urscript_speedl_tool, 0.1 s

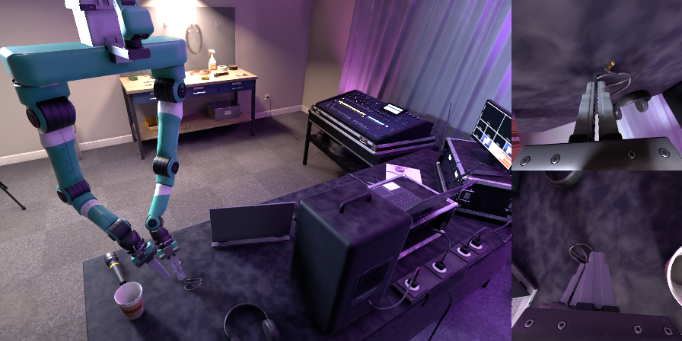R -312 895 711, 58 81 -12, -72 44 -53, 0. L -276 975 772, 49 71 -51, 84 -23 49, 4. Base. Camera 1007, 1 52 85, 100 -2 0

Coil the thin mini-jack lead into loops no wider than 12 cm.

speedl(in_tool([0.000, 0.000, 0.000, 0.00, 0.00, 0.00]), a=5) # right
rq_move(255) # right
speedl(in_tool([0.000, 0.000, 0.000, 0.00, 0.00, 0.00]), a=5) # left
rq_move(255) # left
set_base([0.000, 0.000, 0.00])
